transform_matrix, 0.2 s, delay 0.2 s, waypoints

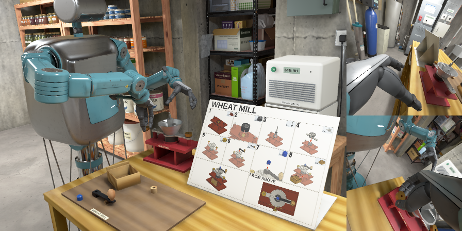R 371 -63 151, 1 -1 -100, -15 99 -1, 20, tips 15 27 124, 24 64 125, 7 62 126. L 388 215 167, 4 -82 -57, -99 -12 9, 96, tips 15 12 123, 21 -106 124, 4 -106 125. Base. Camera 1002 -1079 550, -43 85 -29, 90 43 -7
right matrix: -0.989 -0.147 0.006 0.371 -0.147 0.989 -0.014 -0.063 -0.004 -0.015 -1.000 0.151; gripper: 0.020; thumb: 0.015 0.027 0.124; index: 0.024 0.064 0.125; middle: 0.007 0.062 0.126
left matrix: 0.143 -0.989 0.043 0.388 -0.557 -0.116 -0.822 0.215 0.818 0.094 -0.568 0.167; gripper: 0.096; thumb: 0.015 0.012 0.123; index: 0.021 -0.106 0.124; middle: 0.004 -0.106 0.125
base: 0.000 0.000 0.000

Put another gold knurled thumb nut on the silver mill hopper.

right matrix: -0.980 -0.198 -0.002 0.373 -0.198 0.980 -0.012 -0.006 0.004 -0.012 -1.000 0.150; gripper: 0.006; thumb: 0.016 0.042 0.120; index: 0.023 0.058 0.123; middle: 0.006 0.054 0.123
left matrix: 0.143 -0.989 0.043 0.389 -0.557 -0.116 -0.823 0.215 0.818 0.094 -0.567 0.167
base: 0.001 0.000 0.000
